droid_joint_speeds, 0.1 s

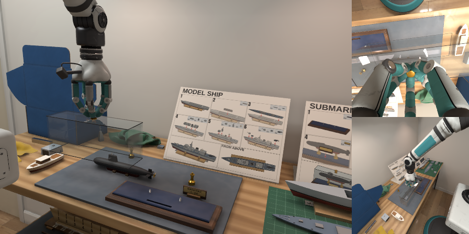R joints -10 15 119 0 46 -24, 501 79 229, 0 0 -100, 83 56 0, 11, tips 0 -13 145, 13 -4 146, 9 12 146, -8 11 146, -12 -4 146. Torso joints 757. Camera -43 -455 421, 87 43 -26, 45 -89 5

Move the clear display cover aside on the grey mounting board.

[-0.33, -0.08, 0.34, 0.00, -0.25, 0.33, 0.89, 0.000, 0.000, 0.000, 0.000, 0.000, 0.000, 0.000, 0.000, 0.000, 0.000, 0.000, 0.000, 0.000, 0.000, 0.000, 0.000]
